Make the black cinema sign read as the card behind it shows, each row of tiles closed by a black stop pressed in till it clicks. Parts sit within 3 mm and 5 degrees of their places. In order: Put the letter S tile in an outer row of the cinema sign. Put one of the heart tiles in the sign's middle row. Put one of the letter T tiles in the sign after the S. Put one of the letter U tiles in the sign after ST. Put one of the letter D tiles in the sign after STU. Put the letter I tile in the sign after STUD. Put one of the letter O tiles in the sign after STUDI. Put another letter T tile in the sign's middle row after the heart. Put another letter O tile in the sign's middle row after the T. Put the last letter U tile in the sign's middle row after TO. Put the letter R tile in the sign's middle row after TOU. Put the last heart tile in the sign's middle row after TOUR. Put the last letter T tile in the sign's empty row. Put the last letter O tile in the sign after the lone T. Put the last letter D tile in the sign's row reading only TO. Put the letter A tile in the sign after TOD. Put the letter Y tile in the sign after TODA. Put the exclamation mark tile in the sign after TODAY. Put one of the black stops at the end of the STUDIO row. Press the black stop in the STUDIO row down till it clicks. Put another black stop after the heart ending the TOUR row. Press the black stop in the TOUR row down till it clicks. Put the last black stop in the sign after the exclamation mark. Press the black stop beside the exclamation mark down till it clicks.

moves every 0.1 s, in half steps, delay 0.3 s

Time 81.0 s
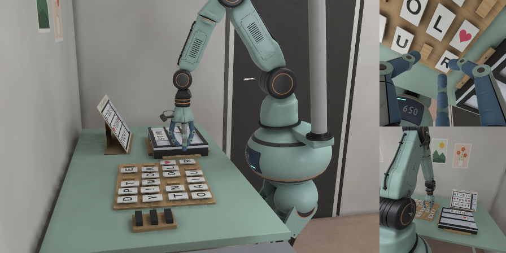C515 R494611593500600497485503599042t500451647i517510646m483509647e535472602

R533514404503502501500
R528538422
R518560443
R508560471
R502544492
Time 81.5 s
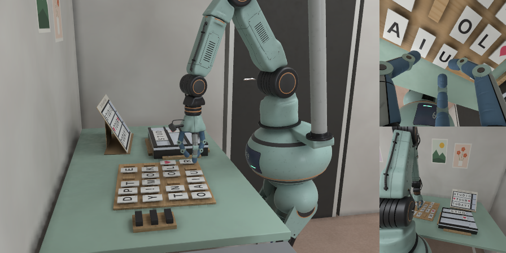C515 R504614567499600501486499599042t500451647i517510646m483509647e538472588

R500524500
hold
hold
hold
R500512500
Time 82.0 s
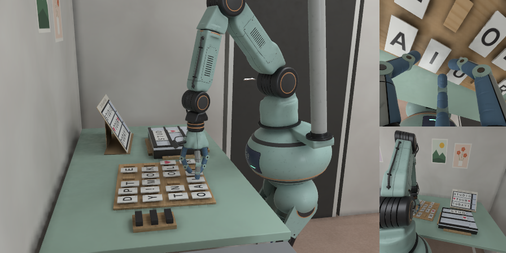C515 R506625561500600500486500599042t500451647i517510646m483509647e531480579

R500524500
R498524501
R498520501
R500512500
hold
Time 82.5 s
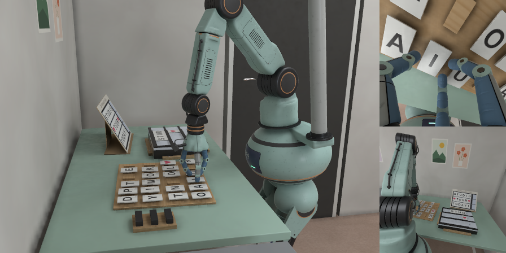C515 R505629561500600500486500599042t500451647i517510646m483509647e528483578

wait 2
Rt500506500
hold
Rt500506500
Rt500506500
Rt500507499
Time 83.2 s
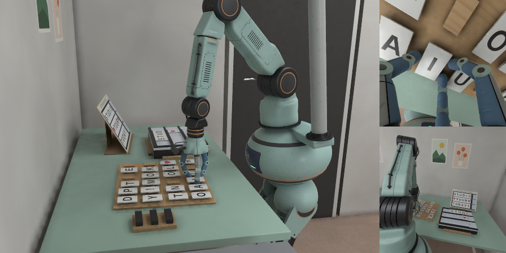C515 R505631561500600500486500599040t500454647i517510646m483509647e527484577

Rt500507499i500499500
Rt500508499i500497501
Ri499496500
Rt500508499i499495500
Ri499495499
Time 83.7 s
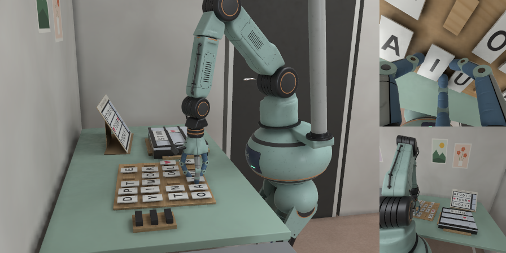C515 R505631561500600500486500599039t500459647i517511647m483511647e527484577

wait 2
R500482500
R499458503
R497432514
R492418529
R480432558
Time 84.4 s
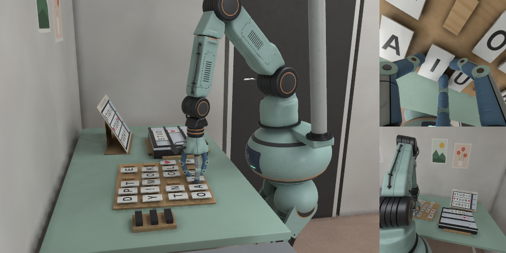C515 R505629561500600500486500599038t500459647i517511648m483512647e528483578

R473458587499498498500
R466480603497498499500
R463494605497500499500
R464500607
R465502608499500498500
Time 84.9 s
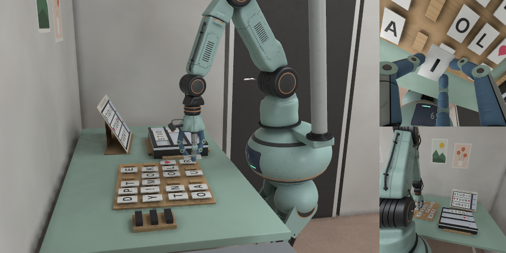C515 R502612573500600499486501599038t500459647i517511648m483512647e538472591

R464502609
R464502607500498500500
R464500607498498501500
R464500609
R464500609500500500500
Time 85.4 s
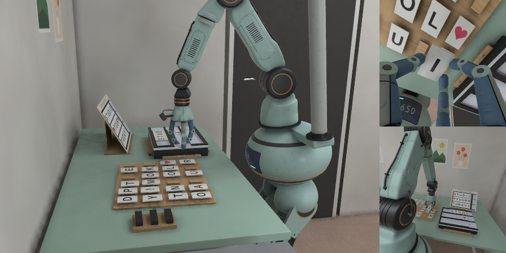C515 R492612602501600496486505599038t500459647i517511648m483512647e534472605

R464500607499500498500
R464500607
R464502607500500500500
R465502608500498500500
R465500608497498499500
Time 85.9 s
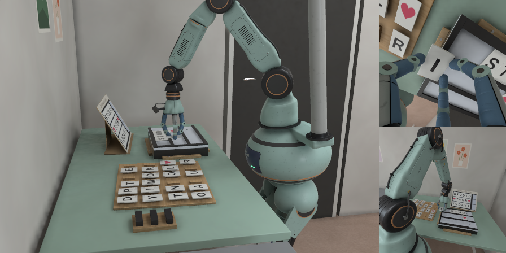C515 R482611634502600492485508599038t500459647i517511648m483512647e528478622

R464500607
R464500607
R464500607500500500500
R464500607497500499500
R466500605497500499500
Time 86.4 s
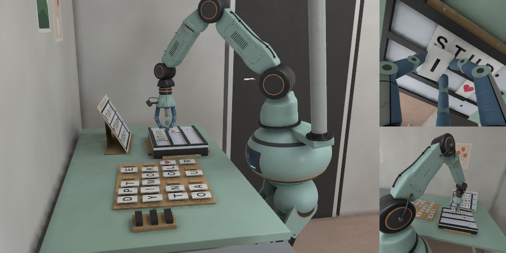C515 R472612663502599490484510598038t500459647i517511648m483512647e522488637

R466502605497500499500
R467514600
R471528588
R481538555
R492540522
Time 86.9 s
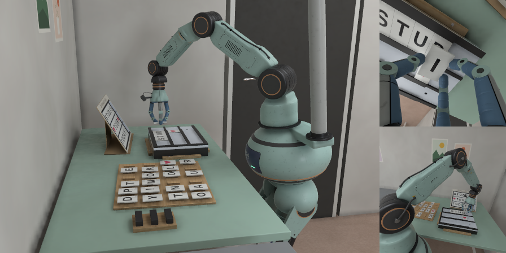C515 R463612689503599487484513598038t500459647i517511648m483512647e518500651

R497526502
hold
R500500500
hold
hold
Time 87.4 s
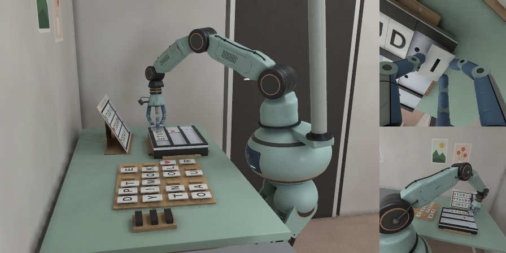C515 R459620701503599487484513598038t500459647i517511648m483512647e515515659

R502504499501498502500
R502510499
R500512500
R500510500
R500506500
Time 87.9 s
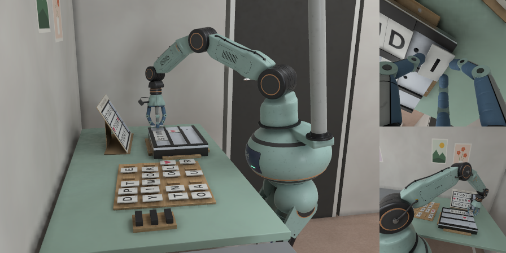C515 R459620701503599488483513598038t500459647i517511648m483512647e515514659

hold
hold
hold
Rt500493500i500499499m501496499
Rt500492501m501495499
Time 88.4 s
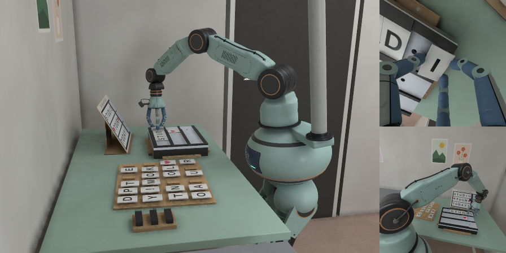C515 R459622701502599488483512598038t500459647i517511648m483512647e514515659

Rt500492500m502495498
Rt500493500m501497499
Rt500497499m500501500
Rt500500499m499502501
Rt500502500
Rt500502500m499502501
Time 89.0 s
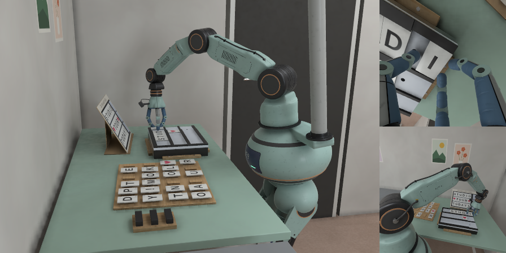C515 R459623701502599488483512598043t500449647i517510647m484507646e514515659

hold
Rm500501500
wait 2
R500492500498498501500
R499486498
R502488489
R505496475
R507498460
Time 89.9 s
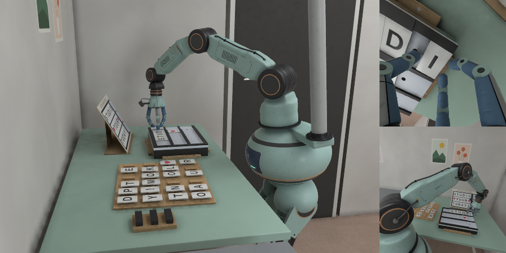C515 R459621701502599487482513598042t500451647i517510647m484510647e515515659

R508500447
R509500444
R510502449
R507500460499500498500
R506500472
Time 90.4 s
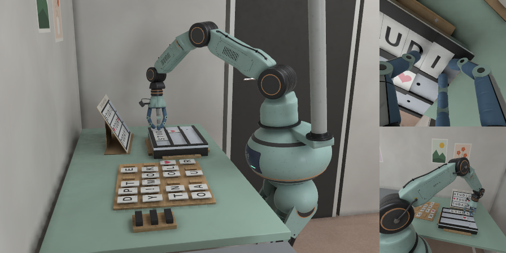C515 R461620692502599487482513598042t500451647i517510647m484510647e515508655

R504500483
hold
hold
hold
R500482500
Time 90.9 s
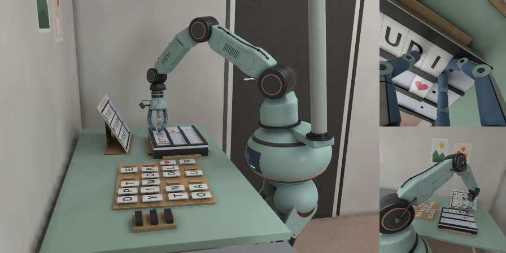C515 R463620683503599487482513598042t500451647i517510647m484510647e515503650

R502466492
R508460461
R514466426
R519478404503500501500
R520492394506502501500
R520498392504502500500
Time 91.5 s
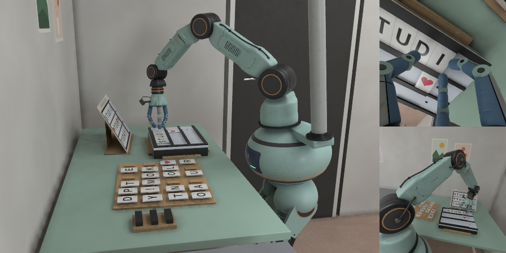C515 R463615680502599487482513598042t500451647i517510647m484510647e517498647

R520500392503502501500
R520500392503502501500
R521500393
R520500392502500499500
R520500392503500501500
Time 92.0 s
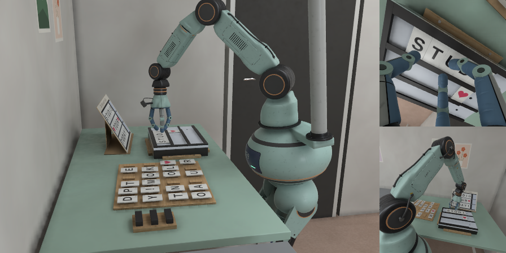C515 R468612652501600491483509598042t500451647i517510647m484510647e521485630

R520500392503502501500
R520500392503502501500
R521500393
R520500394502500499500
R520500394503502501500
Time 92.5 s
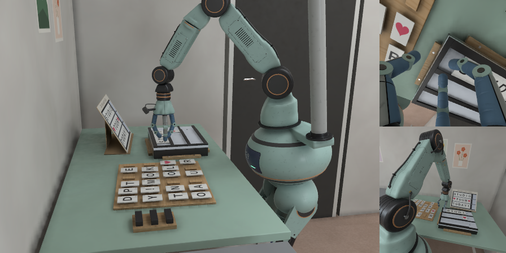C515 R475612620501600495485505599042t500451647i517510647m484510647e526478612

R519500393503502501500
R520504392503502501500
R519514397503502501500
R517536415
R511558436
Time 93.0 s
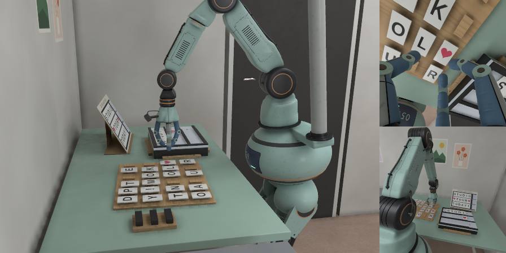C515 R480612591500600499486501599042t500451647i517510647m484510647e529477598

R504560466
R502548489
R500524500
R501508502
hold
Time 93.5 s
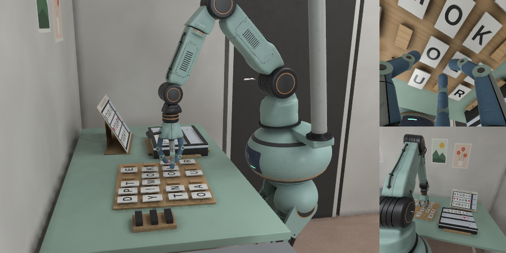C515 R483622574500600500486500599042t500451647i517510647m484510647e524483589

hold
R500510500
R500522500
R499526498
R500522500
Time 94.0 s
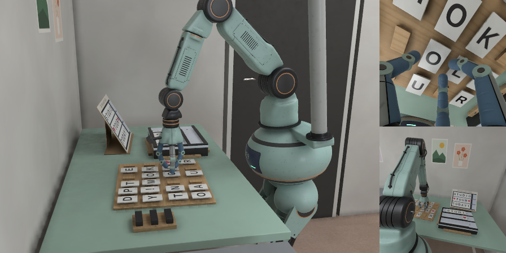C515 R483626574500600500486500599042t500451647i517510647m484510647e521485588

hold
hold
R500500500
hold
Rt500506500
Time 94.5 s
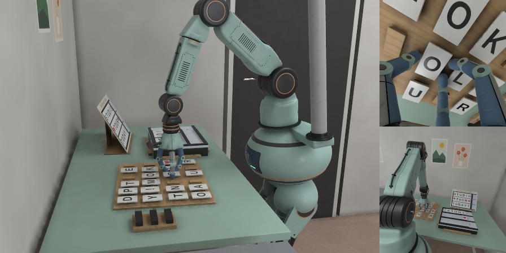C515 R483631574500600500486500599042t500451647i517510647m484510647e519488587

hold
Rt500506500
Rt500506500
Rt500506500i500499500
Rt500507499m499498500
Rt500508499m499497500
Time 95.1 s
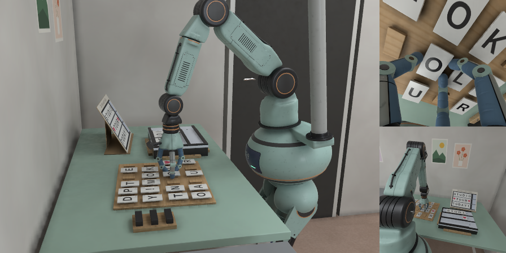C515 R483631574500600500486500599039t500457647i517511647m484510647e519488587

hold
Rt500508498i500498499m500496499
hold
Rt500508498i500498499m501495498
hold
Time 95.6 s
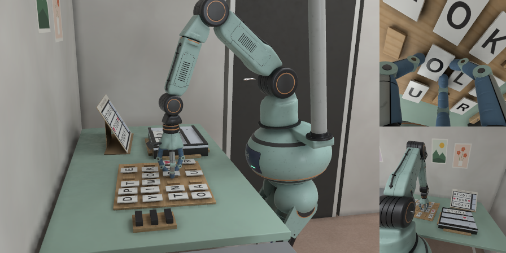C515 R483631574500600500486500599038t500459647i517512647m483511647e519488587

hold
hold
R500482500
R501462502
R499436510
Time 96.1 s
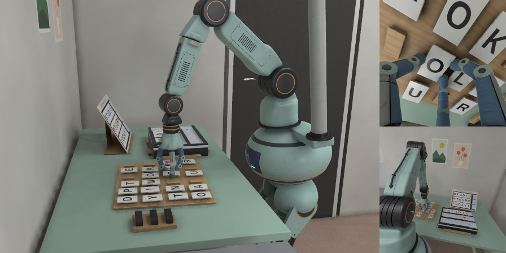C515 R483631574500600500486500599038t500460646i517512647m483511646e519488587

R496420527
R490430554
R484452582
R481478600499498498500
R479494607496498498500
